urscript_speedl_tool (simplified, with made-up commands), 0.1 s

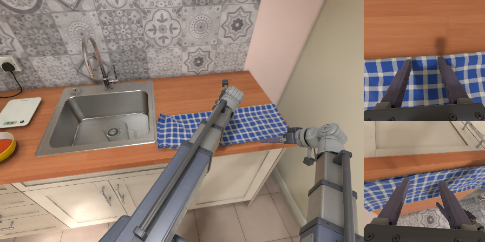R 368 644 511, -40 76 51, -92 -32 -24, 55. L 190 652 729, -2 79 61, 98 -10 16, 49. Camera 1621, 0 72 70, 100 0 0

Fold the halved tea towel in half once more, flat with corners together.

right: speedl(in_tool([-0.003, 0.003, -0.002, -0.02, 0.04, -0.01]), a=5)
right: rq_move(80)
left: speedl(in_tool([-0.002, 0.005, 0.000, 0.06, 0.03, 0.08]), a=5)
left: rq_move(97)
